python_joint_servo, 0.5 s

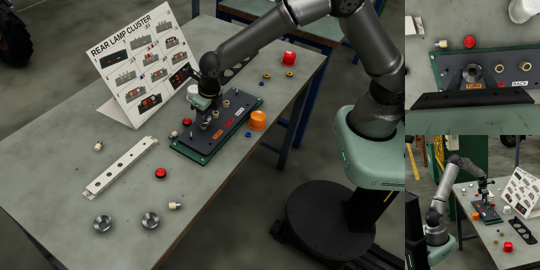R joints -9 35 -3 94 -3 46 40, 613 54 66, 10 -6 -99, -51 -86 0, 46. Torso joints 462. Base. Camera 566 834 810, 5 -69 -73, -100 -7 1
arm.servo_j([-0.161, 0.609, -0.053, 1.633, -0.061, 0.806, 0.697])
arm.gripper.move(0.046)
torso.move(0.462)
base.move(0.000, 0.000, 0.000)

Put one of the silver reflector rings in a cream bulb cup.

arm.servo_j([-0.161, 0.617, -0.053, 1.635, -0.060, 0.796, 0.697])
arm.gripper.move(0.037)
